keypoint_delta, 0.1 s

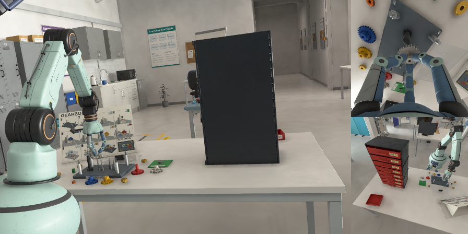R -426 367 1513, 0 100 0, 29 0 96, 14, tips 0 -14 146, 13 8 146, -13 8 146. Base. Camera 472, -2 16 99, 99 12 0

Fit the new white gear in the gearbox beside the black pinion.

R500503499503500513495500487t500507497i489494494m509495495 B500500500
